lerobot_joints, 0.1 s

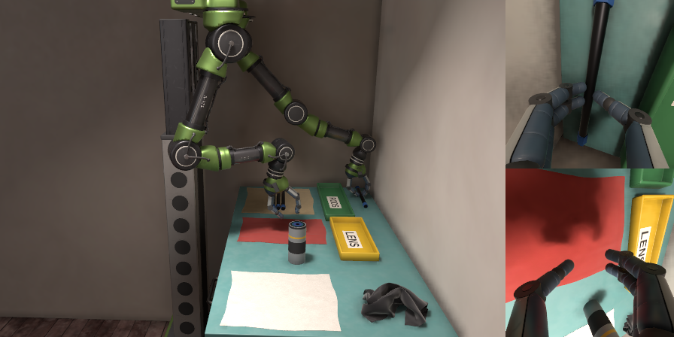R joints -19 -29 123 5 -108 20, 291 -157 887, 41 0 -91, 91 0 41, 45, tips 0 -32 145, 12 30 146, -12 30 147. L joints 2 34 39 0 -98 -1, 628 236 822, 26 1 -97, -97 -2 -26, 10, tips 0 13 144, 12 -13 145, -12 -14 145. Torso joints 740. Base. Camera 242 -1634 1491, -5 96 -28, 100 5 -1
{"right_j1.pos": -19.3, "right_j2.pos": -29.3, "right_j3.pos": 122.8, "right_j4.pos": 5.4, "right_j5.pos": -108.3, "right_j6.pos": 20.2, "right_grip.pos": 36, "right_thumb_x.pos": 0.0, "right_thumb_y.pos": -31.8, "right_thumb_z.pos": 145.4, "right_index_x.pos": 11.5, "right_index_y.pos": 30.4, "right_index_z.pos": 146.4, "right_middle_x.pos": -11.5, "right_middle_y.pos": 30.4, "right_middle_z.pos": 146.8, "left_j1.pos": 1.6, "left_j2.pos": 34.2, "left_j3.pos": 38.6, "left_j4.pos": -0.4, "left_j5.pos": -97.9, "left_j6.pos": -0.6, "left_grip.pos": 8, "left_thumb_x.pos": 0.0, "left_thumb_y.pos": 13.1, "left_thumb_z.pos": 143.8, "left_index_x.pos": 11.5, "left_index_y.pos": -13.4, "left_index_z.pos": 145.4, "left_middle_x.pos": -11.5, "left_middle_y.pos": -14.0, "left_middle_z.pos": 145.2, "t1.pos": 740.5, "forward.pos": 0.0, "left.pos": 0.0, "turn_left.pos": 0.0}

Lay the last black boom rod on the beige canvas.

{"right_j1.pos": -19.3, "right_j2.pos": -29.3, "right_j3.pos": 122.8, "right_j4.pos": 5.4, "right_j5.pos": -108.3, "right_j6.pos": 20.2, "right_grip.pos": 36, "right_thumb_x.pos": 0.0, "right_thumb_y.pos": -32.2, "right_thumb_z.pos": 145.4, "right_index_x.pos": 11.5, "right_index_y.pos": 30.5, "right_index_z.pos": 146.3, "right_middle_x.pos": -11.5, "right_middle_y.pos": 30.5, "right_middle_z.pos": 146.4, "left_j1.pos": 1.6, "left_j2.pos": 34.6, "left_j3.pos": 37.5, "left_j4.pos": -0.5, "left_j5.pos": -99.3, "left_j6.pos": -0.5, "left_grip.pos": 5, "left_thumb_x.pos": 0.0, "left_thumb_y.pos": 13.0, "left_thumb_z.pos": 144.1, "left_index_x.pos": 11.5, "left_index_y.pos": -11.3, "left_index_z.pos": 145.3, "left_middle_x.pos": -11.5, "left_middle_y.pos": -11.9, "left_middle_z.pos": 145.1, "t1.pos": 740.4, "forward.pos": -0.1, "left.pos": -0.1, "turn_left.pos": 0.0}
